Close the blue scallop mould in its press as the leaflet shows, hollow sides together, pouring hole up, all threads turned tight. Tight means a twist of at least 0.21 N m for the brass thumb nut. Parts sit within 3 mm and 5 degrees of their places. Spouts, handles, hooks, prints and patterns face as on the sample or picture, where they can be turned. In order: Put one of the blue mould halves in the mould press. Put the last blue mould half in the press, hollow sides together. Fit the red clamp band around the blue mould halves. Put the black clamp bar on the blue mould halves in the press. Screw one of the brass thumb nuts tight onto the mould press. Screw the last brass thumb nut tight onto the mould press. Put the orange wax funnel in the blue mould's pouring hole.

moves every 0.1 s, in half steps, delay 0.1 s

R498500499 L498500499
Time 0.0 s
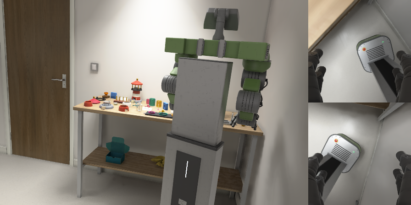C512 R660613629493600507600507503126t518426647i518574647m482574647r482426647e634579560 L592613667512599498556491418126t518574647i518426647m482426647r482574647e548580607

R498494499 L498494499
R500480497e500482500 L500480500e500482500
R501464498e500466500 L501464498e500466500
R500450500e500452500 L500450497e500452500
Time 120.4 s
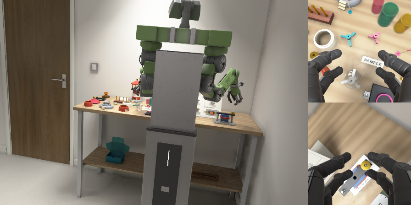C512 R668589705532586540552520417028t519478647i518522646m482522647r482478646e602563625 L487598760494584554600503507064t518540647i518460646m482460646r482540647e496571654

hold
B500501501
B501506504
R500498497 B503513509
B505521514
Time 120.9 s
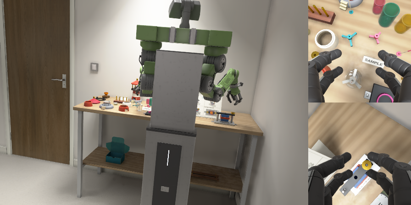C512 R667589706532586541552520417028t519478647i518522646m482522647r482478646e601563625 L485598760493584554600503507064t518540647i518460646m482460646r482540647e496571654

R492496501 B507529519
B508536523
B509543528
B510548532
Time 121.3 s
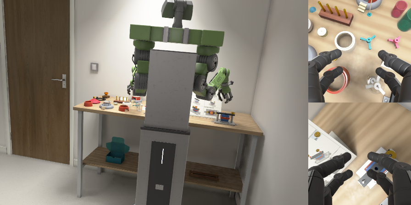C512 R645589720529586543558520421028t519478647i518522646m482522647r482478646e585563635 L460598761490584553599503514064t518540647i518460646m482460646r482540647e478571656

B511554536
B512558538
B512563541
B513565543
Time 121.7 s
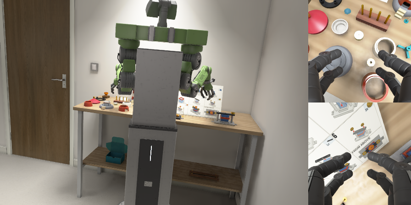C512 R615589736525586545565520426028t519478647i518522646m482522647r482478646e567563644 L427598760485584552597503523064t518540647i518460646m482460646r482540647e458571657

B513569546
B513570547
B513571547
B514570547
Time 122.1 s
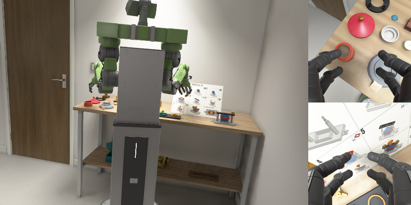C512 R570589754519586548574520435028t519478647i518522646m482522647r482478646e535563656 L381598753479584550593503535064t518540647i518460646m482460646r482540647e425571655

B514570546
B513568545
B512566543
B512562541
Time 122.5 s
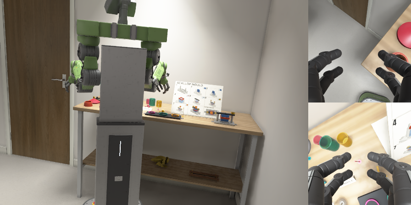C512 R523589766513586550582520445028t519478647i518522646m482522647r482478646e501563665 L336598740473584546588503547064t518540647i518460646m482460646r482540647e393571649

B512558538
B511553535
B510547532
B508540528
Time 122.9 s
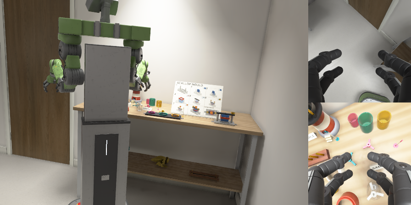C512 R480588771507586551587519455028t519478647i518522646m482522647r482478646e466563668 L296598724468584543582502557064t518540647i518460646m482460646r482540647e361571638

B507534523
B506527518
B505520513
B503512508
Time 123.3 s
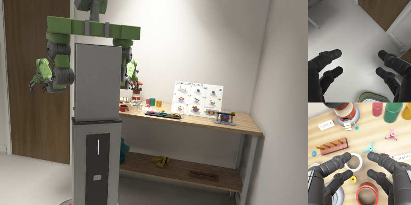C512 R461588772504586552590519460028t519478647i518522646m482522647r482478646e453563668 L280598715465584541579502561064t518540647i518460646m482460646r482540647e350571633

hold
hold
hold
hold
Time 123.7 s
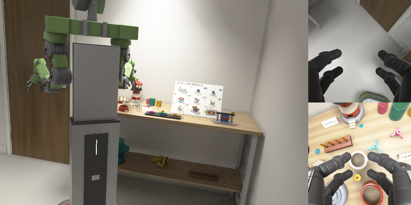C512 R458589772504586552590520461028t519478647i518522646m482522647r482478646e450563668 L278598714465584541578503562064t518540647i518460646m482460646r482540647e347571632

hold
hold
hold
hold
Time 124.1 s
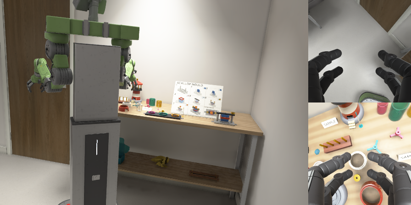C512 R458589772504586552590520461028t519478647i518522646m482522647r482478646e450563668 L278598714465584541578503562064t518540647i518460646m482460646r482540647e347571632

hold
hold
R501500498500476487500
R501498498497452470500
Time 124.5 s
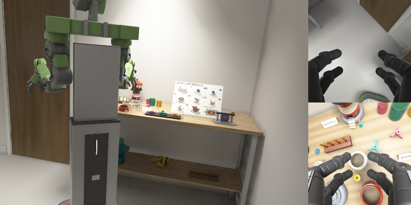C512 R458589772504586552590519462028t519478647i518522646m482522647r482478646e450563668 L278598714465584541578503562064t518540647i518460646m482460646r482540647e347571632

R501498498497428455500
R500498497497412448500
R500500497495404444500
R501498498496404442500
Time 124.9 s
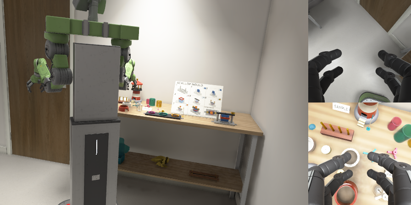C512 R458589772504586551596483522028t519478647i518522646m482522647r482478646e450566669 L278598714465584541578503562064t518540647i518460646m482460646r482540647e347571632

R501498498496404442500
R501500498496404442500
R501498498496404442500
R500498497496404442500
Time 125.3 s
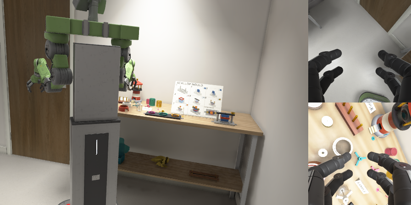C512 R458589772504586552556455570028t519478647i518522646m482522647r482478646e450568670 L278598714465584541578503562064t518540647i518460646m482460646r482540647e347571632

R500498497495404441500
R501498498495404441500
R501500498494402442500
R501498498495402444500
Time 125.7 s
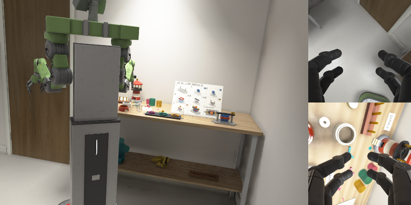C512 R458589772504586552480450584028t519478647i518522646m482522647r482478646e450570671 L278598714465584541578503562064t518540647i518460646m482460646r482540647e347571632

R501500498496404442500
R501500498498406443500
R500500497497418450500
R500498497496436462500
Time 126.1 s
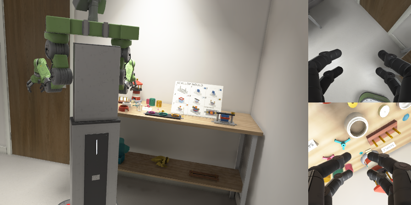C512 R458589772504585552417474549028t519478647i518522646m482522647r482478646e450573673 L278598714465584541578503562064t518540647i518460646m482460646r482540647e347571632

R496506495493462477500
R492516494490482490500
R483534492482492497500
R474548491476494499500
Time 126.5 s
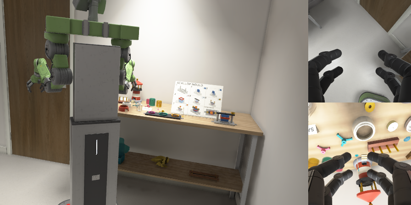C512 R457591772504588548405489528028t519478647i518522646m482522647r482478646e450573674 L278598714465584541578503562064t518540647i518460646m482460646r482540647e347571632

R467562487468492499500
R462570484466490499500
R461576483463488499500
R462574484462488501500
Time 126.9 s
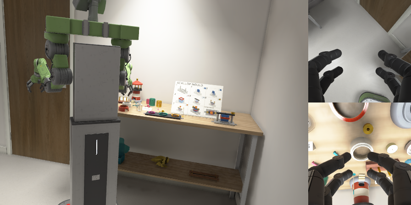C512 R450605769502596527403496523028t519478647i518522646m482522647r482478646e449572678 L278598714465584541578503562064t518540647i518460646m482460646r482540647e347571632

R466568485464490501500
R470558487470492503500
R477540490479494501500
R486524492487496500500
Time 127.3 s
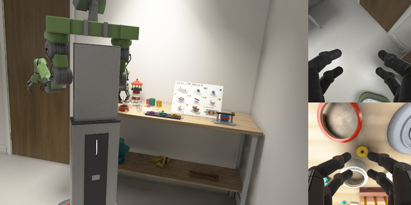C512 R443619765501600502401500517028t519478647i518522646m482522647r482478646e447569688 L278598714465584541578503562064t518540647i518460646m482460646r482540647e347571632

R494510495494498501500
hold
hold
hold
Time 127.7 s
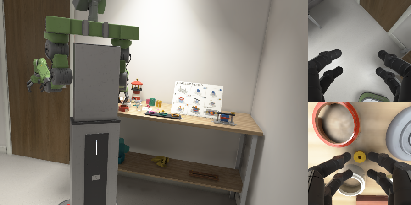C512 R442621765500600500401500516028t519478647i518522646m482522647r482478646e447569689 L278598714465584541578503562064t518540647i518460646m482460646r482540647e347571632

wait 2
R501508498e501494498 Le501488498
R501518498e501498498
R501528498502498501500e501508498 Le500492500
R501536498
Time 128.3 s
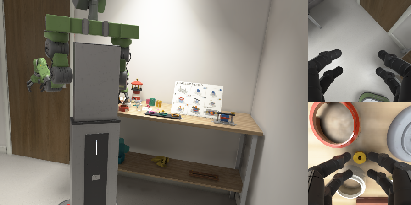C512 R442624765500600500401500516028t519478647i518522646m482522647r482478646e447569688 L278598714465584541578503562064t518540647i518460646m482460646r482540647e347569631

R501536498
R501530498
R500522497500500500500
R500514497
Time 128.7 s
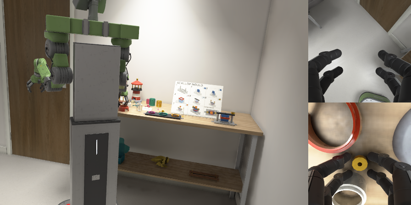C512 R442630765500600500401500515028t519478647i518522646m482522647r482478646e447572688 L278598714465584541578503562064t518540647i518460646m482460646r482540647e347569631

hold
hold
hold
Rt500505500i500496500m500495500r500505500
hold
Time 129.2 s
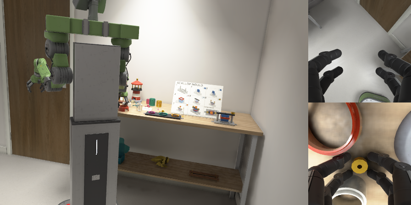C512 R442632765500600500401500515028t519478646i518522646m482521646r482479646e447572688 L278598714465584541578503562064t518540647i518460646m482460646r482540647e347569631

Rt500505500i500496500m500495500
Rt500505500i500496500m500495500r500505500
Rt500505500i500496500m500495500r500505500
Rt500505500i500496500m500495500r500505500
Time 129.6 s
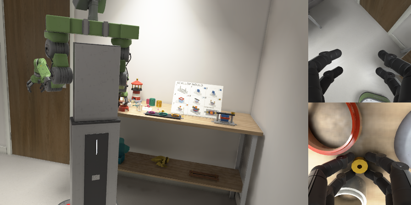C512 R442632765500600500401500515015t519485647i518517646m482515647r482485646e447572688 L278598714465584541578503562064t518540647i518460646m482460646r482540647e347569631

Rt500504500i500495500m500496500r500504500
Rr500503500
Rt500502499i500498499m500497499r500502499
R501500498t500505498i500494497m500492497r500507497
Rt500506497i500493497m500491496r500507497
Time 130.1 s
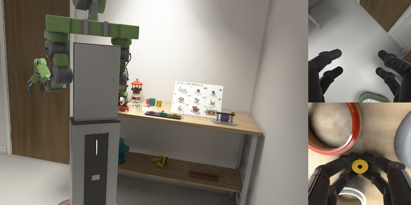C512 R442631765500600500401500515008t519489647i518513647m482512647r482489647e447572688 L278598714465584541578503562064t518540647i518460646m482460646r482540647e347569631

Rr500507498
Ri500493498r500506498
hold
hold
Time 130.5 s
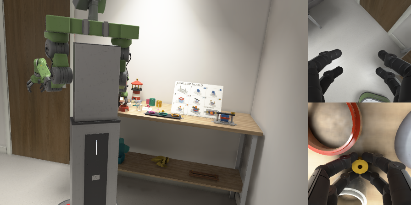C512 R442632765500600500401500515005t519490646i518512646m482509645r482492646e447572688 L278598714465584541578503562064t518540647i518460646m482460646r482540647e347569631

R501490498e499486502 Le501488498
R501478498
R501456498
R500442497
